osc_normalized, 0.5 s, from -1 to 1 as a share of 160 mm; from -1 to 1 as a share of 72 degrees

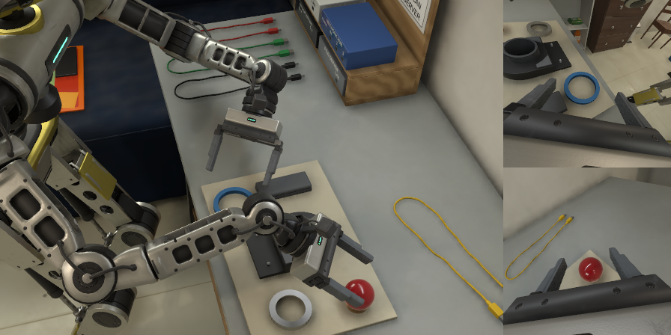R 692 -254 92, 83 -11 -54, -14 -99 0, 80. L 442 -24 65, -16 -82 -55, -98 20 0, 110. Base. Camera 603 -904 1055, -10 67 -74, 99 16 1

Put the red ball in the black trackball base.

[0.002, 0.009, -0.119, 0.000, 0.000, 0.000, -0.45, 0.000, 0.000, 0.000, 0.000, 0.000, 0.000, -1.00, 0.000, 0.000, 0.000]
